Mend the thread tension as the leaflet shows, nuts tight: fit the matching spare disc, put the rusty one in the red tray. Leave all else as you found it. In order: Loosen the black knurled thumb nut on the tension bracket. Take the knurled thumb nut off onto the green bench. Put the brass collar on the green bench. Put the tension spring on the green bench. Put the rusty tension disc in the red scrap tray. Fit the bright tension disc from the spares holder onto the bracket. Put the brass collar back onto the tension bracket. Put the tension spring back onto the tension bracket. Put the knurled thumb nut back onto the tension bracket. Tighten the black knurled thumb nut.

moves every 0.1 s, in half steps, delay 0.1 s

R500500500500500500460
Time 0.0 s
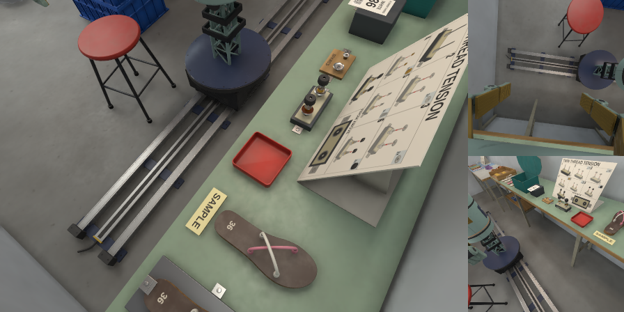C562 R405585412500600500557500582176e440410479

R512502495500500500460
R527506489500500500460
R555512477500512500460
R581518467500530500460
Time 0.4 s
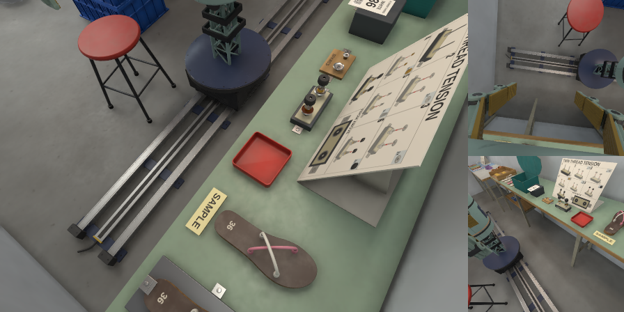C562 R410586410500600500560500580139e443410477

R601520460500546500460
R610522458500556500460
R611524456499562499460
R613526455497562497460
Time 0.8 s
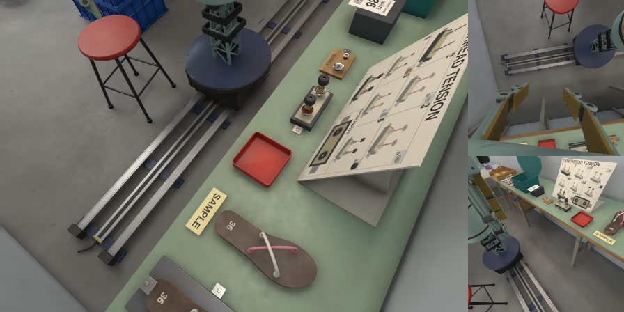C562 R430590402498600501583501556088e451412471

R611524456497562497463
R613522458497562497500
R611524456499562496500
R613524455497562494500
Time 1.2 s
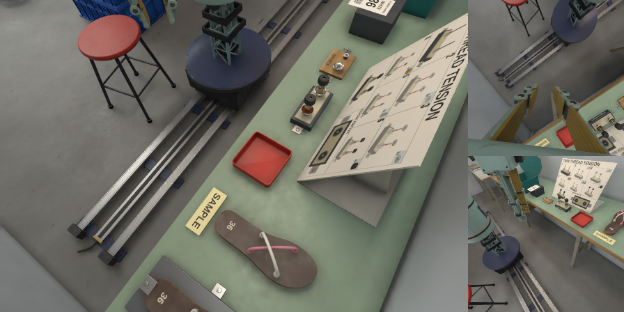C562 R456596391498600501600502507044e467417460

R611524453496562496500
R611524456496562496500
R613524455497562497500
R613526455499564496500
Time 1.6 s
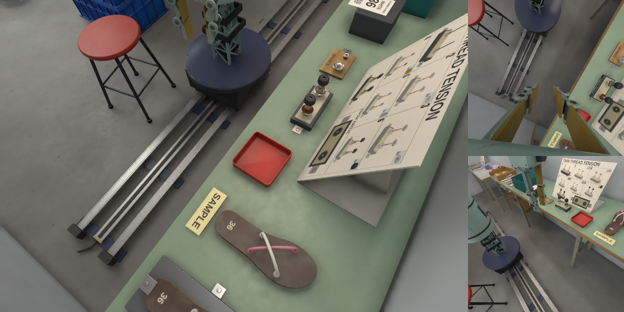C562 R477600383498600501594502467044e477421454

R617524454497566494500
R616524452496566496500
R619524452496564496500
R619526452497564497500
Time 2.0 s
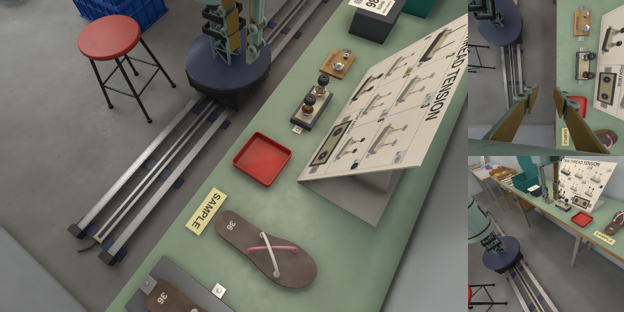C562 R505606372498600501564502423044e495430445

R614526454497564497500
R608524456496560496500
R593520462496552496500
R571514471496540496500
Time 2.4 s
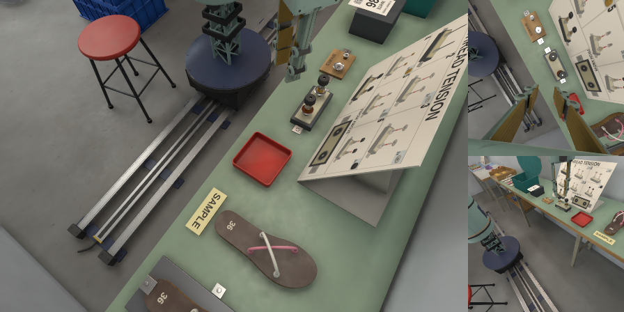C562 R527611363498600501525502403044e509439438

R551512479496528496500
R533508486496518496500
R525506489499514496500
R515504492500510497500
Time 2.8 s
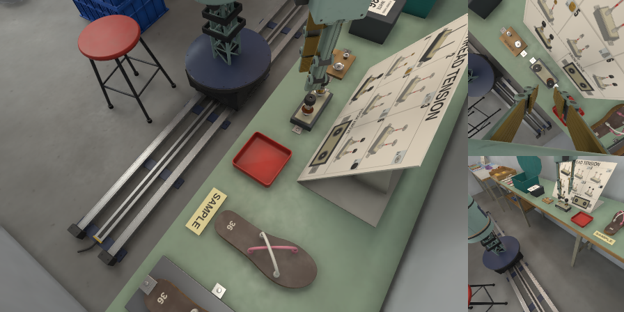C562 R535613360499600500510501400044e513441437

R509500495499506499500
hold
R501500499
hold
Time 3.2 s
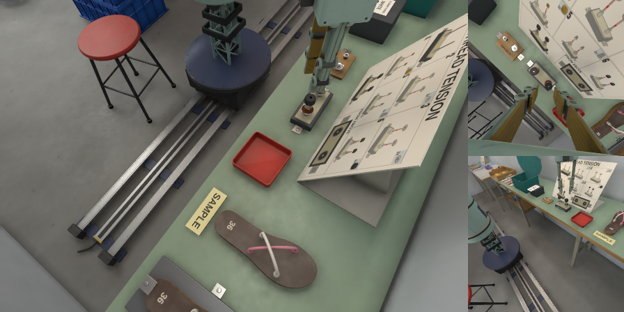C562 R537613359499600500506500400044e514442436

hold
R500502500499504499500
R500512497500530500500
R500524494500558500500
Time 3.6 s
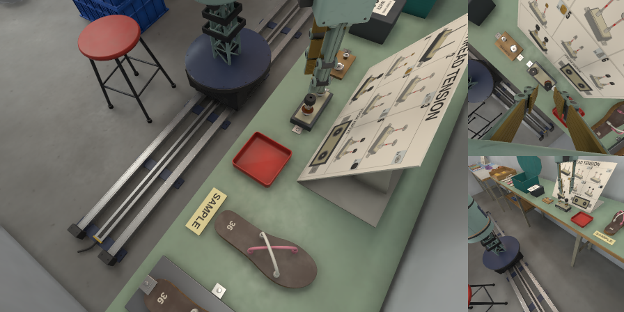C562 R537613359500600500502500400044e514442436

R500532492500574500500
R499532493500580500500
R500532494500580500500
R502532493499580499500
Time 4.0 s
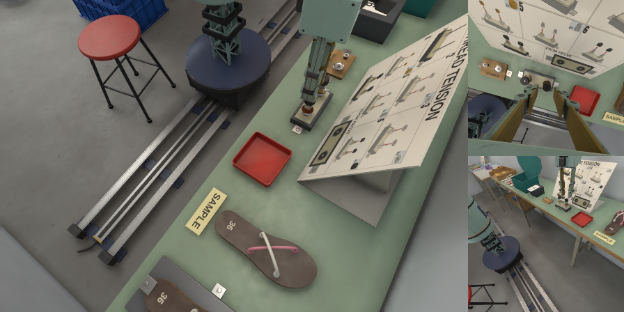C562 R537621357500600501444501417044e515448432

R502532496497578500500
R499532499499570501500
R500524500500544500500
R500512500499516499471
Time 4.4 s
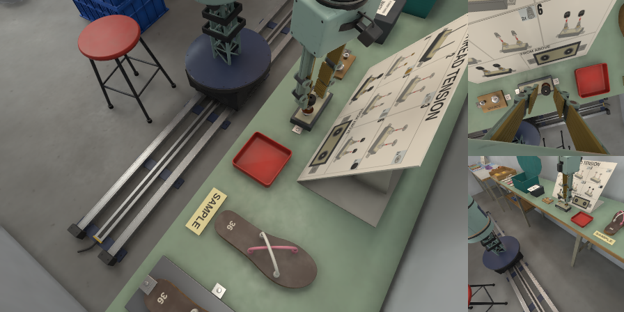C562 R537627357500600501412500453044e516452429

R500506500
hold
hold
hold
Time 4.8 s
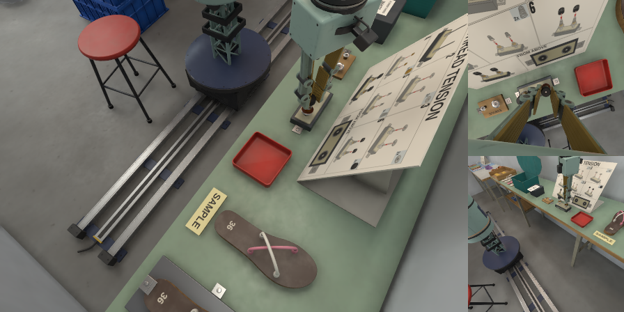C562 R537628357500600500411500454026e516452429

hold
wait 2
R500500500500466500500
R499498501500430500500
R499498501500416500500
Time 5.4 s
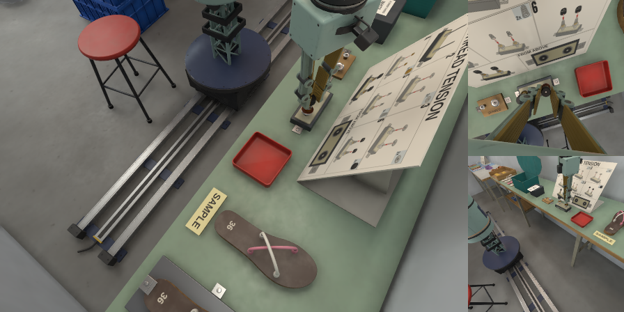C562 R537628357500600500420500440026e516452429

R499498501500416500500
R499500501500416500500
R499500501500416500500
R499498501500416500500
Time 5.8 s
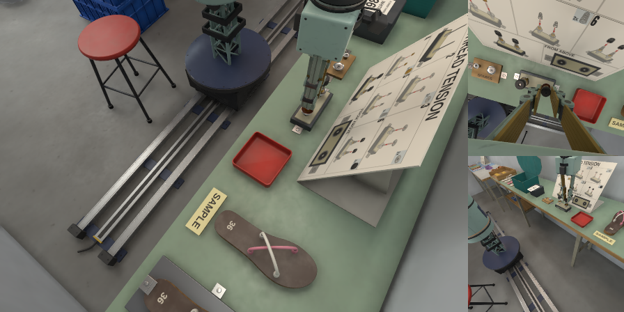C562 R537628357500600500463500407026e516452429

R499498501499416501500
R499498501499416501500
R499498501499416501500
R499498501500416500500
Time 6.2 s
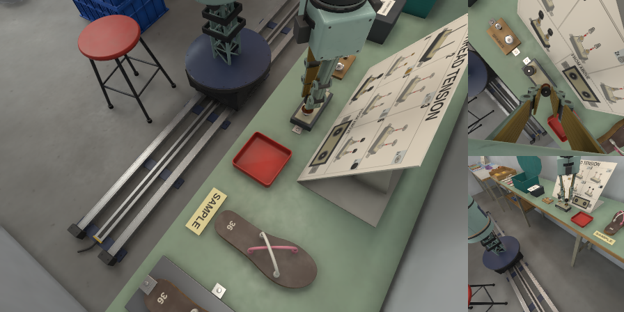C562 R537628357500600500524500403026e516452429

R500498500500416500500
R500498500499416501500
R500500500499414501500
R499498499500416500500
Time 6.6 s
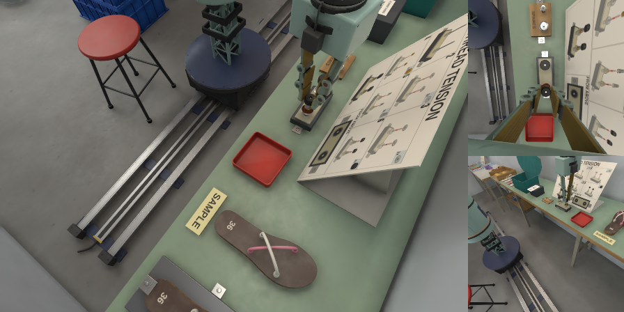C562 R537628357500600500576500436026e516452429

R499498499501416499500
R500498500500418500500
R500498500497416500500
R500498500497416500500
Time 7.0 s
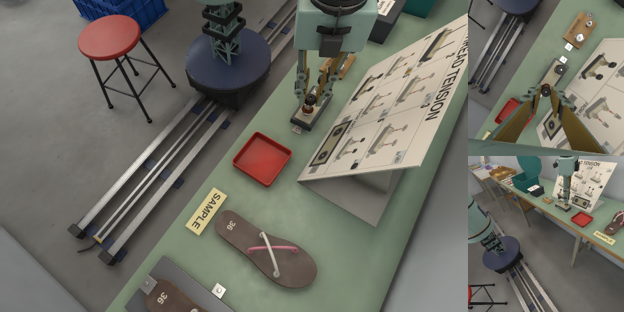C562 R537628357500600500600500500026e516452429

R500498500500416500500
R500500500501418501500
R500500500501418501500
R500500500500416500500
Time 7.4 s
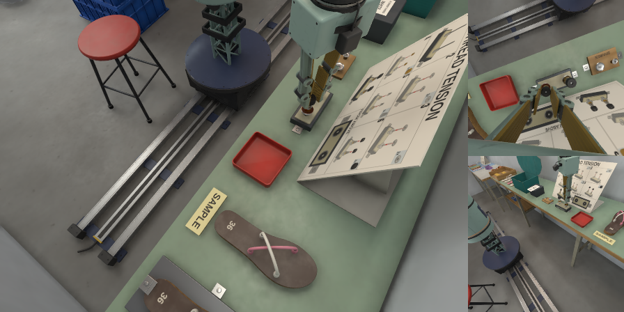C562 R537628357500600500581500559026e516452429

R500498500500416500500
R500498500500416500500
R500498500500416500500
R500498500500416500500
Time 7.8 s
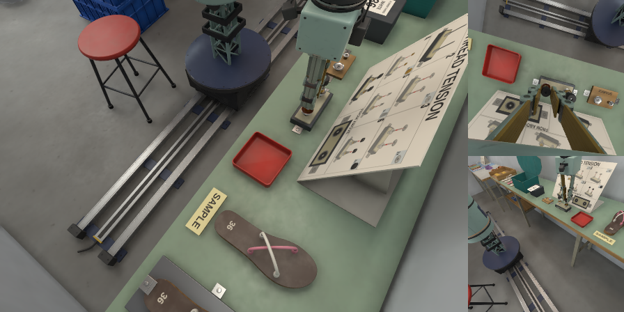C562 R537628357500600500539500592026e516452429

R500498500500416500500
R500500500500416500500
R500500500500416500500
R501500501500416500500
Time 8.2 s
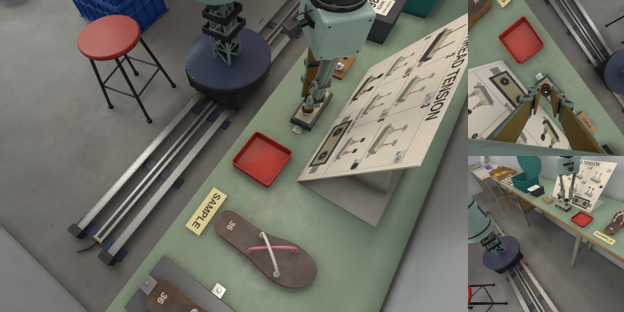C562 R537628357500600500477500597026e516452429

R501500501500416500500
R501498501500416500500
R500498500500418500500
R500498500500418500500
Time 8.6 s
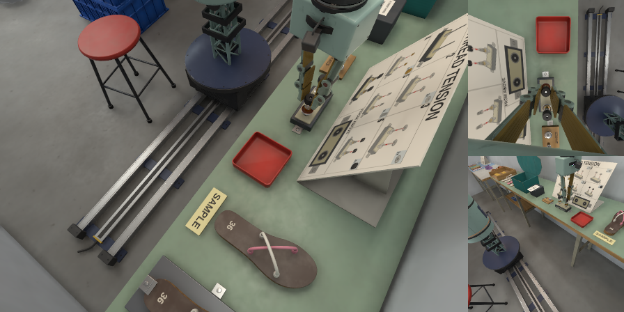C562 R537628357500600500420500559026e516452429

R500498500500416500500
R501500501500416500500
R500500503500426500510
R499500501500458500500
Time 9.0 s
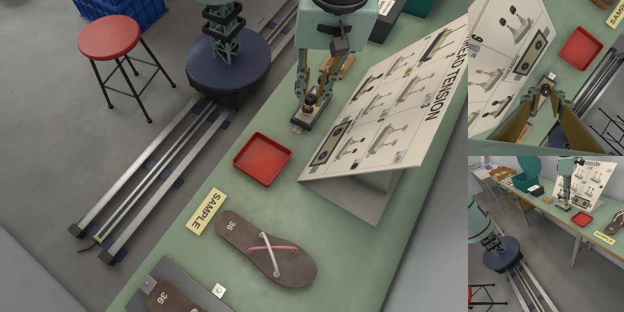C562 R537628357500600500400500502026e516452429

hold
R500500500
hold
R500500500500500500500
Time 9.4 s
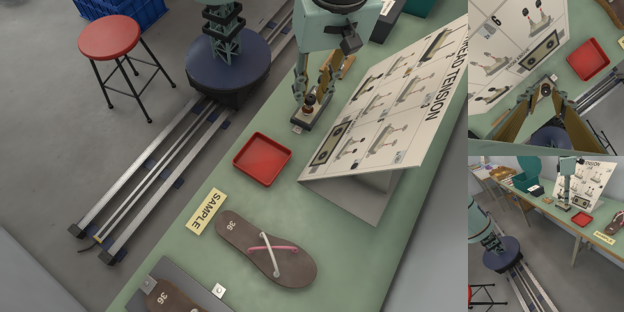C562 R537628357500600500400500491036e516452429

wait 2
R500500500500534500500
R500500500500568500500
R500500500500584500500
R500500500500584500500
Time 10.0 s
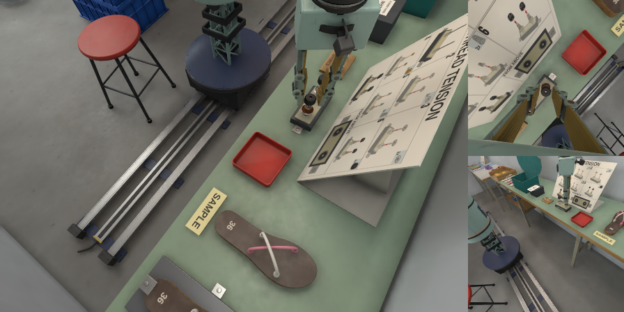C562 R537628357500600500403500522036e516452429

R500500500500584500500
R500500500500584500500
R500500500500584500500
R500500500500582500500
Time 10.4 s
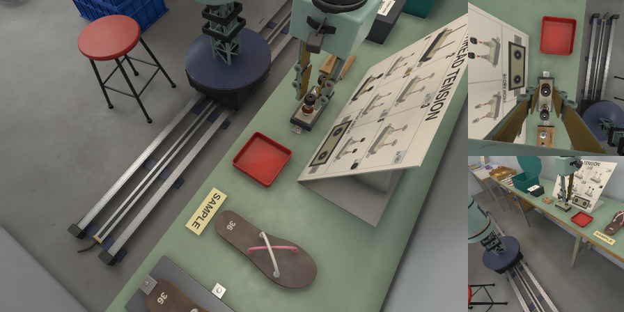C562 R537628357500600500434500575036e516452429

R500500500500582500500
R500500500500582500500
R500500500500582500500
R500500500500582500500
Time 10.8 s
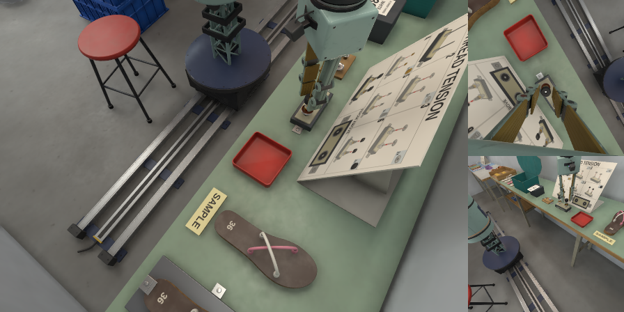C562 R537628357500600500482500598036e516452429

R500500500500584500500
R500500500500584500500
R500500500500582500500
R500500500500582500500
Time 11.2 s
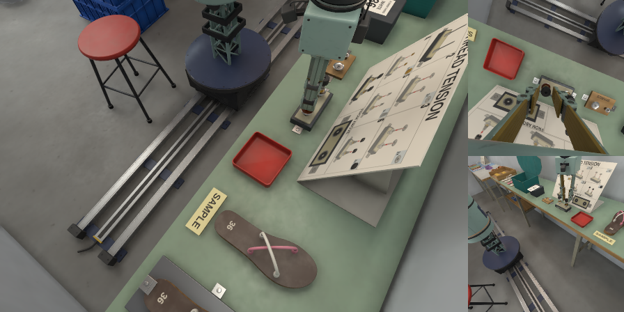C562 R537628357500600500550500587036e516452429

R500500500500584500500
R500500500500584500500
R500500500500582500500
R500500500500582500500
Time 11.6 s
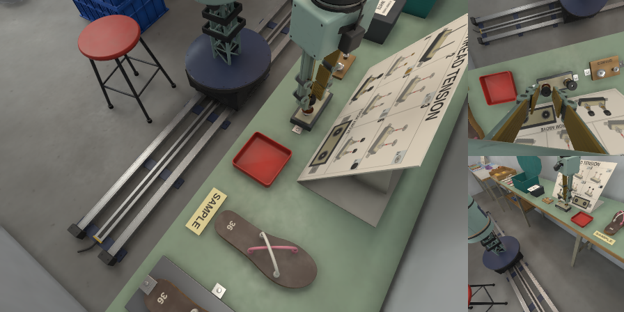C562 R537628357500600500591500542036e516452429

R500500500500584500500
R500500500500584500500
R500500500500582500500
R500500500500582500500
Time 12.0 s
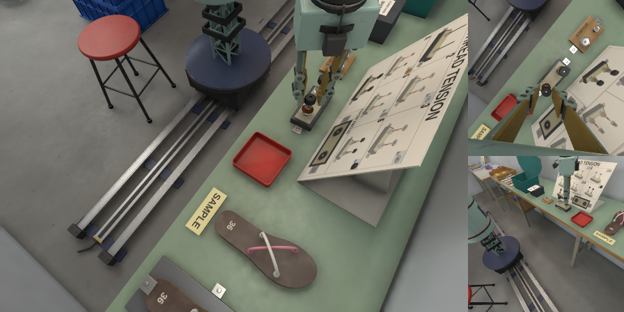C562 R537628357500600500598500481036e516452429

R500500500500582500500
R500500500500582500500
R500500500500584500500
R500500500500584500500
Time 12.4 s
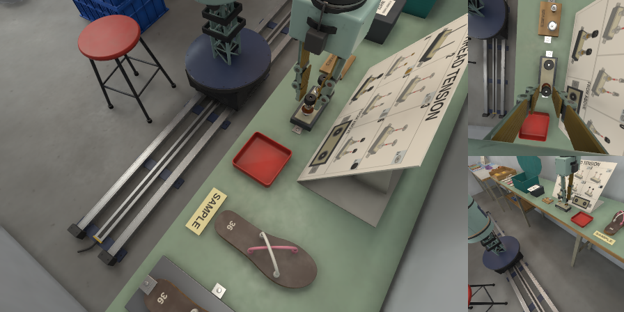C562 R537628357500600500575500434036e516452429

R500500500500582500500
R500500500500582500500
R500500500500582500500
R500500500500576500478
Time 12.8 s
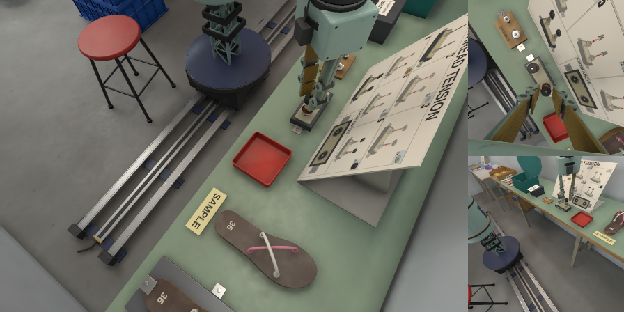C562 R537628357500600500522500403036e516452429

R500500500500546500500
hold
hold
hold
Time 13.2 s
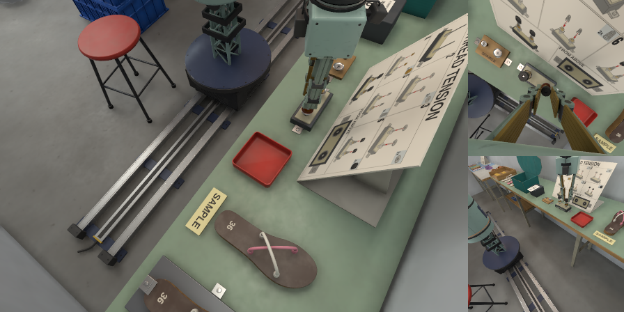C562 R537628357500600500486500401026e516452429

hold
R500500500500492500500
R500500500500462500500
R500498500500432500500
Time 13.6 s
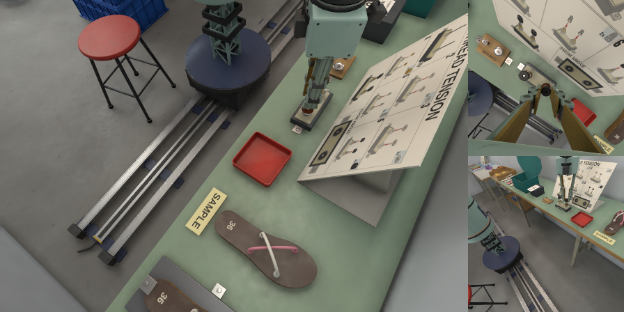C562 R537628357500600500498500400026e516452429

R501498501500418500500
R501498501500418500500
R501500501500418500500
R500500500500418500500
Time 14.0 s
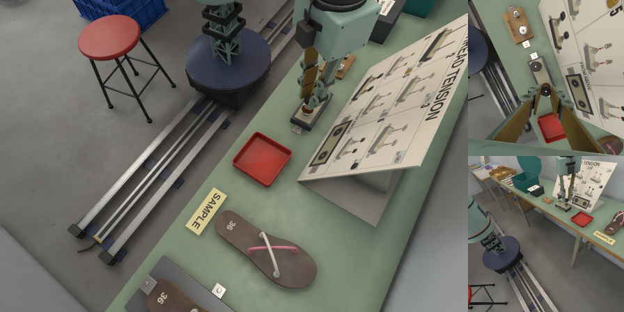C562 R537628357500600500549500413026e516452429

R500500500500418500500
R501500501500416500500
R501500501500416500500
R501498501500416500500
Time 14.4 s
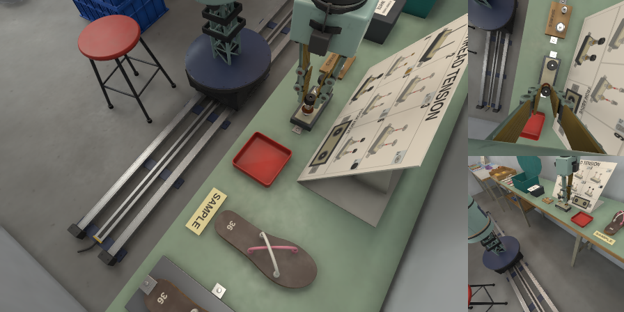C562 R537628357500600500594500465026e516452429

R500498503500418500500
R500498503500418500500
R499498501500416500500
R499498501500416500500
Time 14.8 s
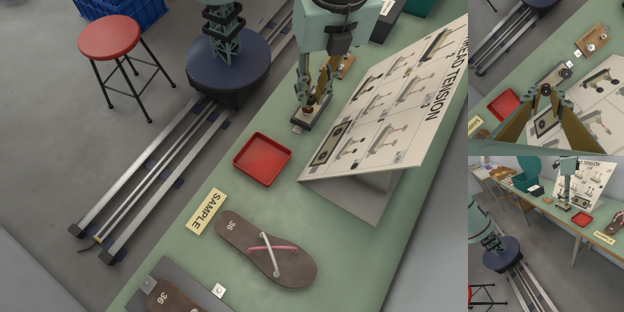C562 R537628357500600499597500526026e516452429

R499498501501418501500
R500498503501418501500
R499500501500416500500
R499500501500416500500
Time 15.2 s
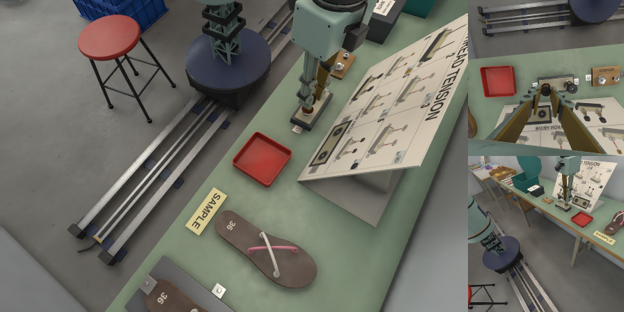C562 R537628357500600500563500577026e516452429

R499500501500418500500
R499500501501418501500
R499498501501416501500
R499498501501416501500
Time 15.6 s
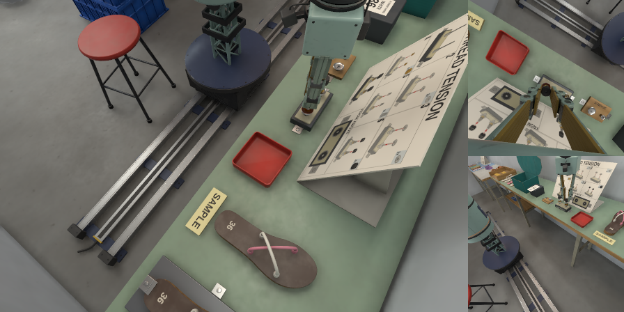C562 R537627357500600500507500600026e516452429

R499498501500418500500
R499498501500418500500
R499500501500418500500
R499500501499416501500
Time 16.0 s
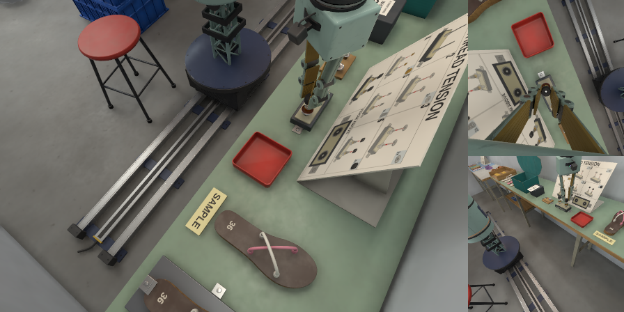C562 R537627357501600500455500589026e515452429

R499500499499416501500
R499500499500418500500
R499500499500418500500
R500500500500416500500
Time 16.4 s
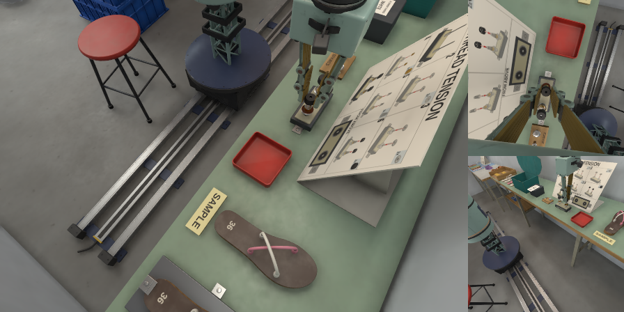C562 R537627357500600501408500539026e515452429

R500498500499416501500
R499498499500428500511
R500500500500458500500
R500500500
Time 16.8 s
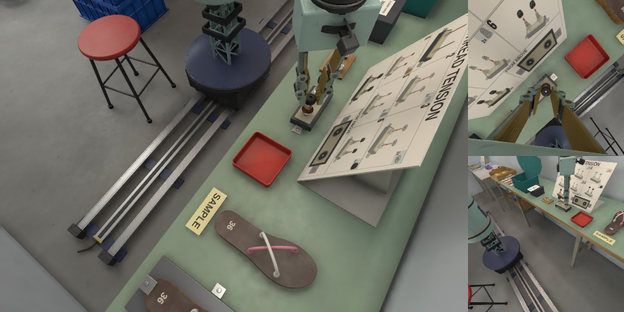C562 R537627357501600500400501492034e515452429

hold
hold
hold
R500500500500536500500
R500500500500570500500
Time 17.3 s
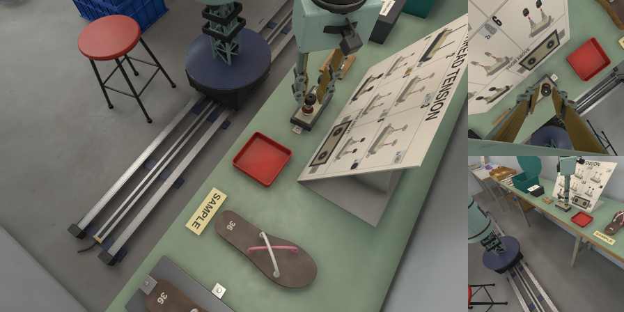C562 R537627357500600500400500493037e516452429

R500500500500582500500
R500500500500584500500
R500500500500584500500
R500500500500582500500
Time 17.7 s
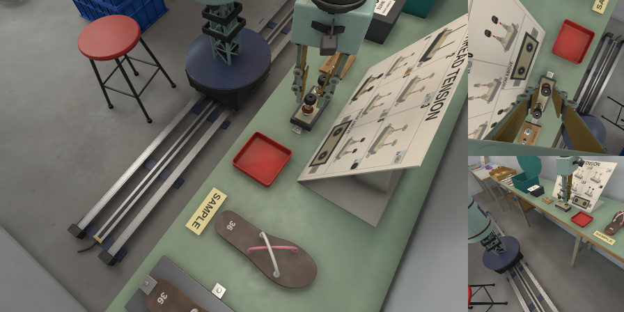C562 R537627357500600500411500545037e515452429

R500500500500582500500
R500500500500582500500
R500500500501584501500
R500500500501584501500
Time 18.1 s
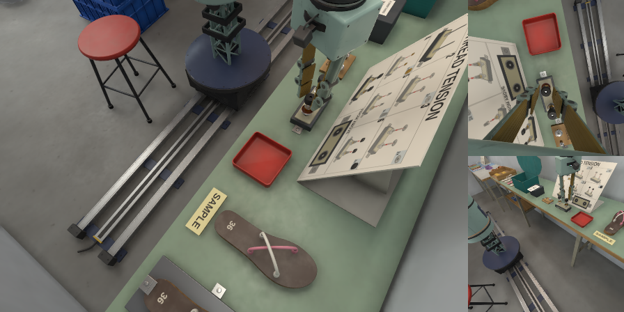C562 R537627357500600500460500592037e516452429

R500500500500582500500
R500500500500582500500
R500500500500582500500
R500500500500584500500
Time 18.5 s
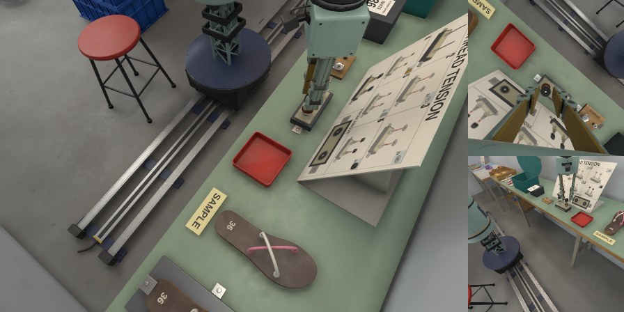C562 R537627357500600500513500599037e516452429

R500500500500584500500
R500500500500584500500
R500500500500582500500
R500498500500582500500
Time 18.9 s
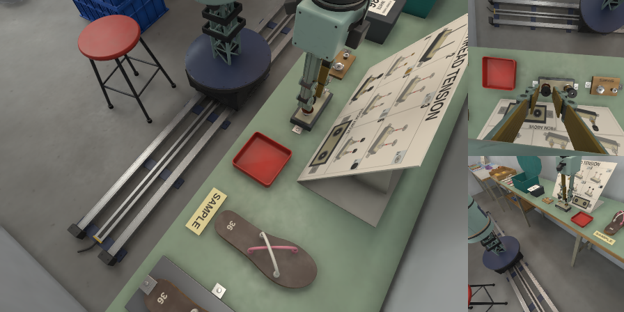C562 R537627357500600500568500573037e516452429

R500500500500582500500
R500500500500582500500
R500500500500582500500
R500500500500584500500
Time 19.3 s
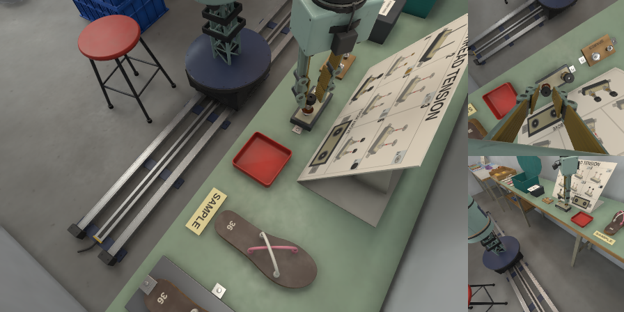C562 R537627357500600500599500513037e516452429

R500500500500584500500
R500500500500584500500
R500500500500582500500
R500500500500582500500
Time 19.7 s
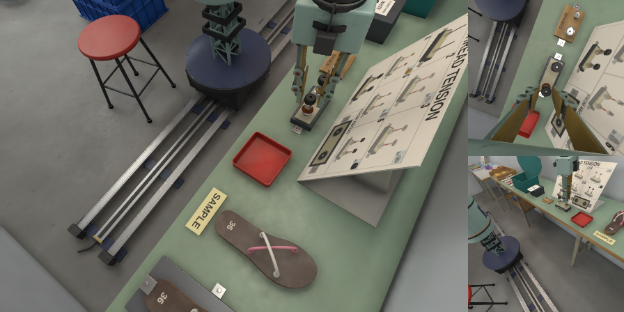C562 R537627357500600500588500452037e516452429

R500500500500582500500
R500500500500584500500
R500500500500584500500
R500500500500582500500
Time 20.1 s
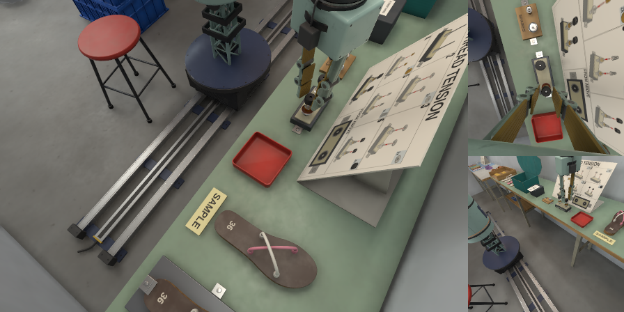C562 R537627357500600500551500414037e516452429

R500500500500582500500
R500500500500576500478
R500500500500546500500
hold
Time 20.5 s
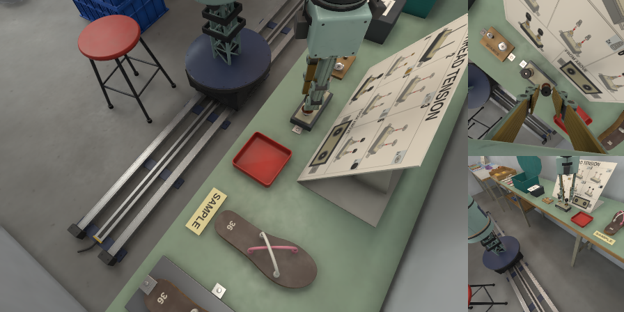C562 R537627357500600500493500400037e516452429

hold
hold
hold
R500500500500492500500
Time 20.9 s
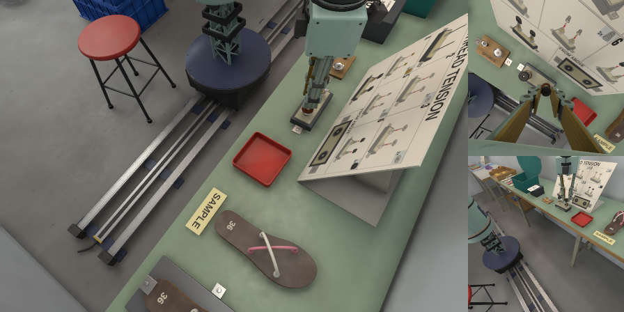C562 R537627357500600500487500401026e516452429

R500500500500462500500
R500500500500432500500
R500500500500418500500
R500500500500418500500
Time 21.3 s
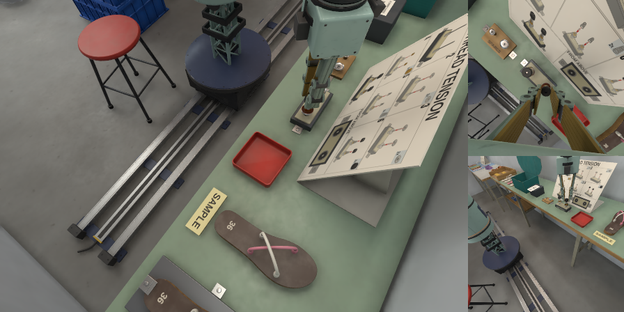C562 R537627357500600500513500401025e516452429

R500500500500418500500
R500500500500416500500
R500500500500416500500
R500500500500418500500
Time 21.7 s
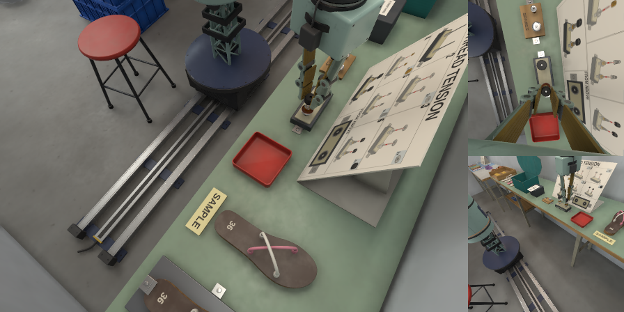C562 R537627357500600500574500433025e516452429

R500500500500418500500
R500500500500416500500
R500500500500416500500
R500500500500416500500
